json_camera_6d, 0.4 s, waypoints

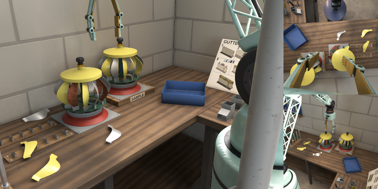R -154 -257 1178, 2 93 38, -81 24 -53, 106. Base. Camera 1371, -1 -92 -38
{"arm": {"position": [-0.154, -0.257, 1.178], "rotation": [0.581, 0.297, -0.758, -0.814, 0.235, -0.531], "gripper": 0.106}, "base": [0.000, 0.000, 0.000]}

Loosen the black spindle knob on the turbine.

{"arm": {"position": [-0.232, -0.219, 1.182], "rotation": [0.362, 0.356, -0.861, -0.932, 0.148, -0.331], "gripper": 0.054}, "base": [0.000, 0.000, 0.000]}
